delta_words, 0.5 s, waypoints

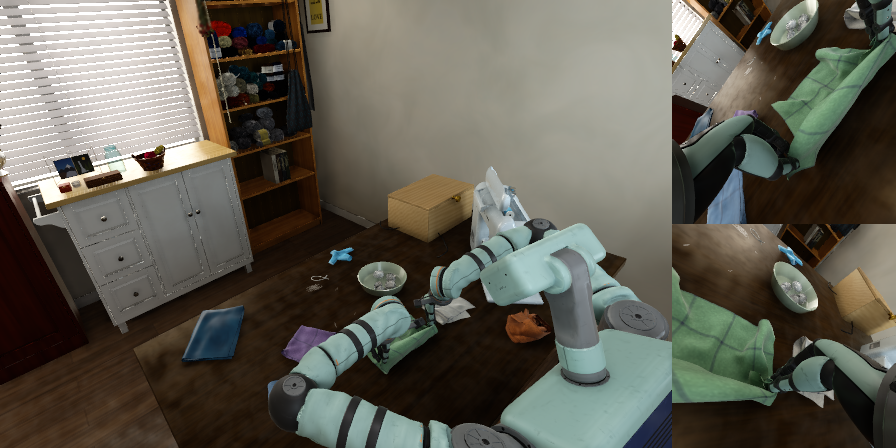R 216 784 825, 2 99 -17, -7 17 98, 0, tips 15 34 106, 19 43 106, 3 41 106. L 56 772 689, 10 98 -18, 48 -21 -85, 0, tips 15 -33 104, 17 -45 104, 4 -43 102. Base. Camera 845, -4 47 88, 100 8 0

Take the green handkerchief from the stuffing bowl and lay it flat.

R right 18 down 27 near 26 tipnear 3 cw 1t498512497i499492497m500496498 L right 20 down 34 near 31 tipnear 4 tipright 2t499497499i501503499m500500500 B500500500
